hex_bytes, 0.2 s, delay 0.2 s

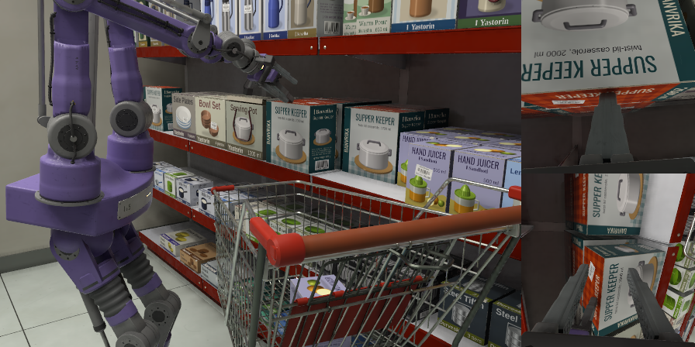R 84 86 1504, 71 53 47, -44 85 -29, 52. L 99 124 1680, 63 61 47, -60 0 80, 0. Camera 1199, 0 22 97, 100 0 0

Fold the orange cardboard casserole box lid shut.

7FA7E489C7777F87FB5997C388A7587BF846615FFF
